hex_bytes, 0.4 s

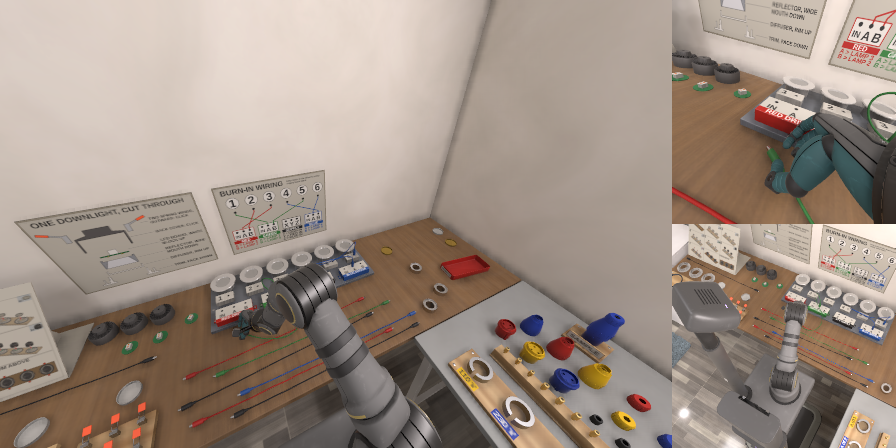R -327 734 417, -50 84 -22, -41 -1 91, 11, tips 15 23 90, 15 56 91, 5 37 62. Base. Camera 757, 0 57 82, 100 0 0

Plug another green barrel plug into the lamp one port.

80580F8076FC7FB995DC9800800800800800800800800800800800800
